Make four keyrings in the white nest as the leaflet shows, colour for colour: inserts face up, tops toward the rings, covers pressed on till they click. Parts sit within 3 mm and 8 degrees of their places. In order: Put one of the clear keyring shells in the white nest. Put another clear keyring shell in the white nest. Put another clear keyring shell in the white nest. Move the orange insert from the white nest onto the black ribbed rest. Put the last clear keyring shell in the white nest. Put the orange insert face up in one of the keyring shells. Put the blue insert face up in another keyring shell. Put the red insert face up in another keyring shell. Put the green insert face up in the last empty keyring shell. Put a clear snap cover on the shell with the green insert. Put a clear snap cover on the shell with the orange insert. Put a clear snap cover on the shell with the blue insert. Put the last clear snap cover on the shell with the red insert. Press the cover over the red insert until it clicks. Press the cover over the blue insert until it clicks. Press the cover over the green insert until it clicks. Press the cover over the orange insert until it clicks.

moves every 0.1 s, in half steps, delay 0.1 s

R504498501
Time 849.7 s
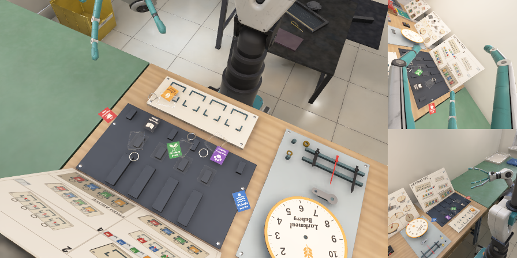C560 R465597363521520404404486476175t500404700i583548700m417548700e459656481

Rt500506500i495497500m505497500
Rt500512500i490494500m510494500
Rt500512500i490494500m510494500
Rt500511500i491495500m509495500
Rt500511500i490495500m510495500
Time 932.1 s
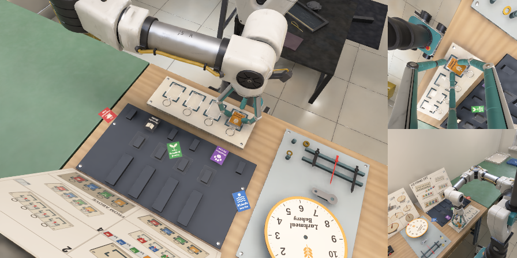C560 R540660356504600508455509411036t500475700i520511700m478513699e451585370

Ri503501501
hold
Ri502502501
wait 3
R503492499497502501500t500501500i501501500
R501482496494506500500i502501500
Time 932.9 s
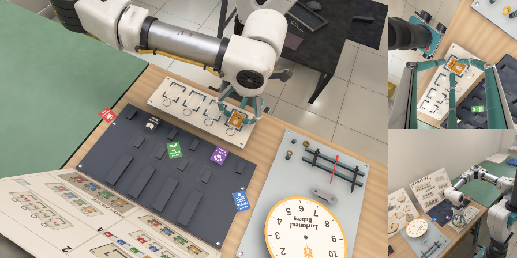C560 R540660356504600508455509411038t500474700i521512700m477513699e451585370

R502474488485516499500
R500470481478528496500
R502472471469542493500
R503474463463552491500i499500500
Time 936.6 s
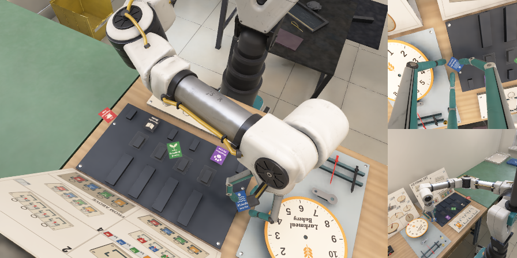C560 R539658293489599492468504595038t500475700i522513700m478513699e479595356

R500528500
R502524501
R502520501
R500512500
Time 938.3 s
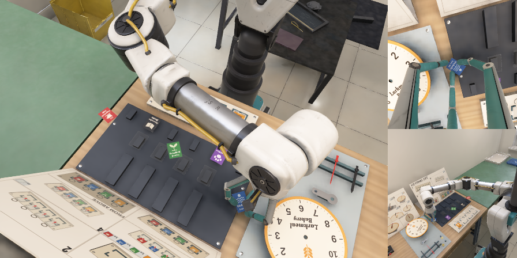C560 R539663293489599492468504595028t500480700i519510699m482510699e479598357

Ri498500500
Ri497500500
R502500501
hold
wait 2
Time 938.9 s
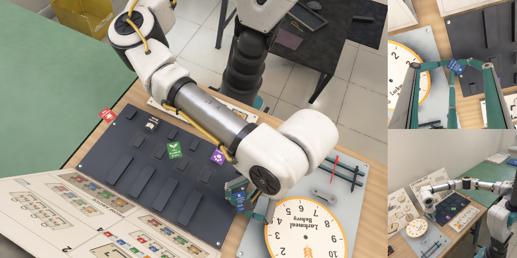C560 R539663293489599492468504595028t500480700i518510700m482510700e479597357

Ri496500499
Rm502500499
R502498501
hold
hold
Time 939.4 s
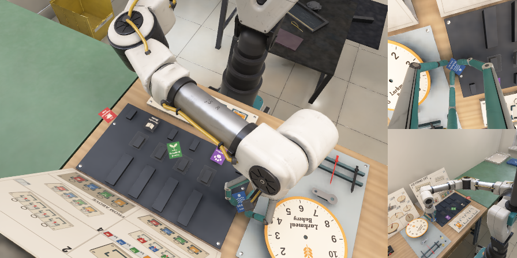C560 R538663293489599492468504595028t500480700i518510700m482510699e479597357

R504496501
R504492501
R504488501
R504482501i496499500
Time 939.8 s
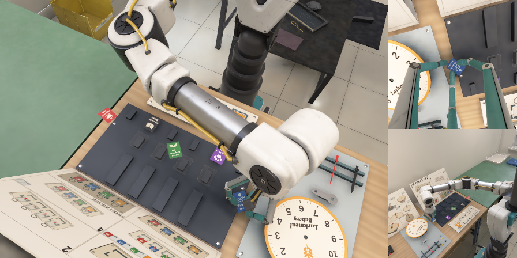C560 R539663293489599492468504595027t500480700i517510700m482510699e479597357

R504476501i497499500m503501500
R504472501i498499500
R503474503i500500499m501500500
R503480503i501500499
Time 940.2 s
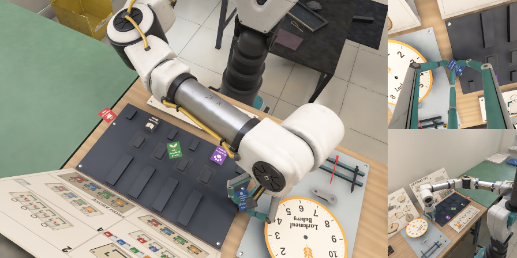C560 R539659293489599492468505595025t500480700i515510699m484511700e479595356

R502486501m499499500
R502492501i502500501
Ri502500501
Rm499500500
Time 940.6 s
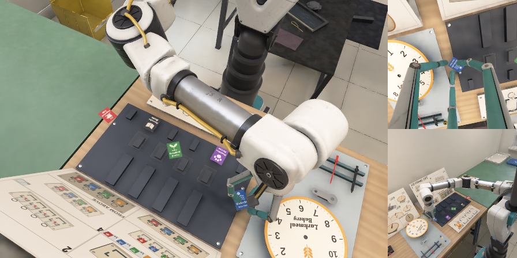C560 R539657293489599492468504595027t500480700i517510700m483510699e479594356

hold
R502498501
hold
R502498501499502502500t500498500i502501500m498501500
R502494501499504502500t500494500i505503500m495503500
R501492503499506502500
R501494503499508502500
R501500504501510503500
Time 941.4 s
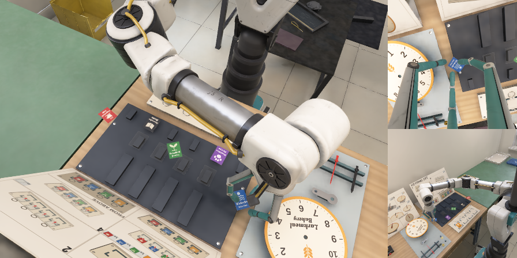C560 R539657293488599492470505595037t500475700i521512700m478512700e479594356

R501504503
R501504503
R499502502500502500500
hold
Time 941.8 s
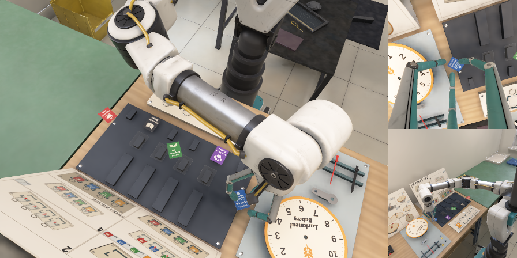C560 R539657293487599493474504596038t500474700i522512700m478513700e480594356

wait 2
R504498501
hold
R502502501
R501510503498498495500
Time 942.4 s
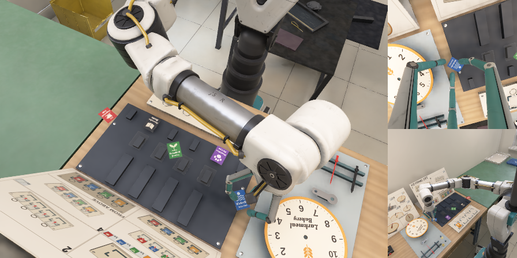C560 R538657293487599493474504597038t500474700i522512700m478513700e480594356

R499518502498496493500
R499526502
R500526500
R502524501
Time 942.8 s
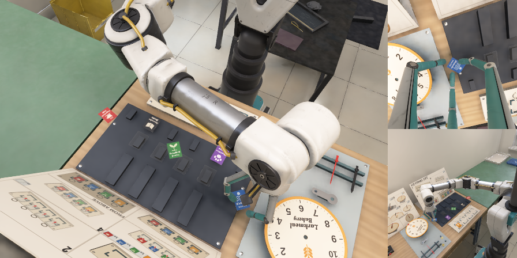C560 R538661293491599492473505596038t500474700i522512700m478513700e478597357

R502516501
R502508501
hold
R502500501
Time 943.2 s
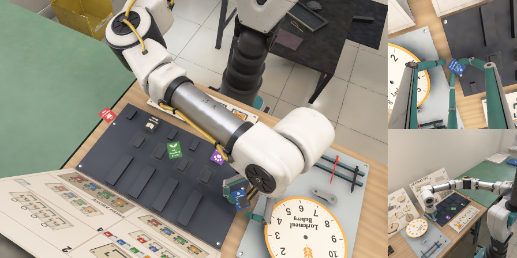C560 R538663293491599492473505596038t500474700i522512700m478513700e478598357

R502500501
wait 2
Rt500506500i496498500m504498500
R502500501
Rt500502500i498499500m501499500
Rt500503499i495497499m504498499
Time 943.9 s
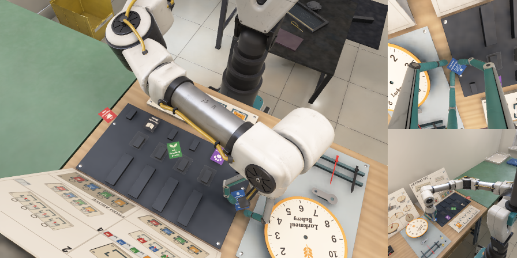C560 R538663293491599492473505596031t500479700i520511700m481511700e478598357

Rt500501500i497499500m502499500
Rt500501500i497498500
Ri497499500
Ri496499500m502499500
hold
Ri495498500m503499500
Ri495498499
hold
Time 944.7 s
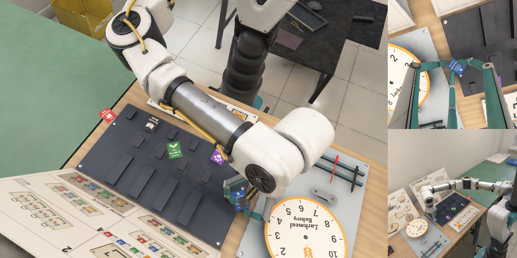C560 R538663293491599492473505596029t500480700i519510700m481510700e478598357

Ri494498499m503500499
R504500501m504500499
Ri494498499
R504498501m504500499
Ri493499498
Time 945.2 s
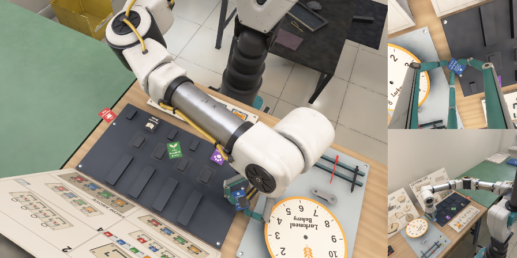C560 R538663293491599492473505596028t500480700i519510700m482510700e478598357

hold
R502498501i494499498
R502496501
R502492501
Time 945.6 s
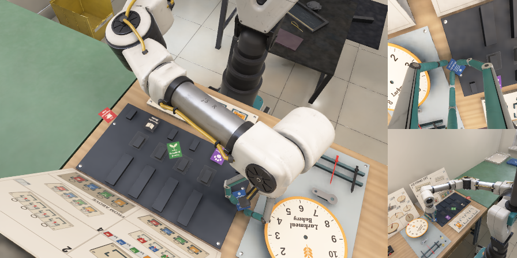C560 R538663293491599492473505596027t500480700i517509699m482510700e478598357

R502486501
R504480501i496500499
R504476501m504499499
R504474501i502501501m500499500
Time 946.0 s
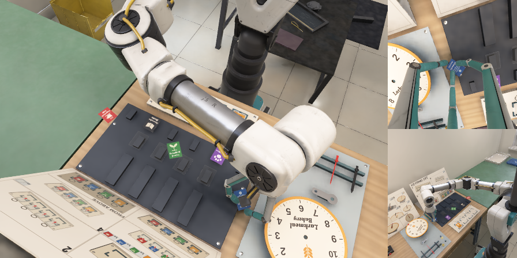C560 R538661293491599492473506596023t500480700i513509698m485510699e477596357

R504474501i504501501m498500500
R504480501i504501501
R502486501m498501501
hold
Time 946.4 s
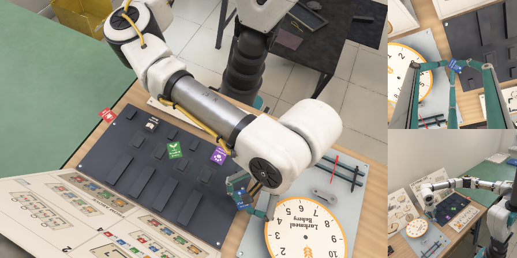C560 R539658293491599492473506596026t500480700i516510699m484510699e478595357

hold
R502498501
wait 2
R506496502501500503500t500495500i505503500m496502500
R508494501501500504500t500494500i506503500m495502500
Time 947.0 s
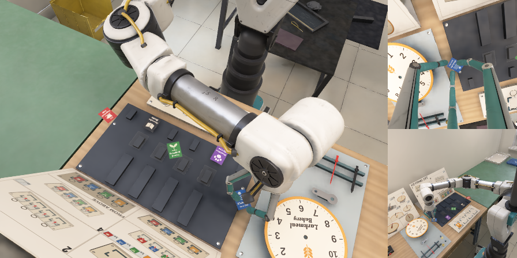C560 R538657293491599492473505596027t500480700i517510699m483510700e478594357

hold
R506498500
hold
hold
